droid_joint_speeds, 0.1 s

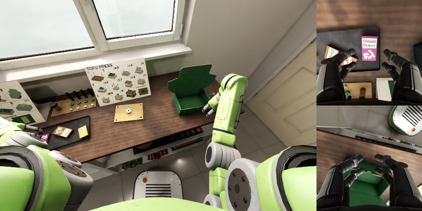R joints 19 -21 89 50 122 149 -20, 477 -318 140, 9 2 -100, -52 85 -3, 27, tips 18 -21 147, 18 21 147, -18 21 146, -18 -21 147. L joints 65 43 31 24 138 122 -3, 331 737 89, 0 0 -100, -24 97 0, 67, tips 19 41 147, 18 -42 146, -18 -41 146, -18 42 146. Torso joints 682. Base. Head 0 54. Camera 106 2 719, 59 0 -81, 0 -100 0

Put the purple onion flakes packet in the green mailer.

[0.00, 0.00, 0.00, 0.00, 0.00, 0.00, 0.00, 0.79, 0.000, 0.000, 0.000, 0.000, 0.000, 0.000, 0.000, 0.000, 0.000, 0.000, 0.000, 0.000, 0.00, 0.12, -0.48, 0.06, 0.25, -0.45, 0.26, 0.45, 0.000, 0.000, 0.000, 0.000, 0.000, 0.000, 0.000, 0.000, 0.000, 0.000, 0.000, 0.000, 0.000, 0.000, 0.000, 0.00, 0.00, 0.00]
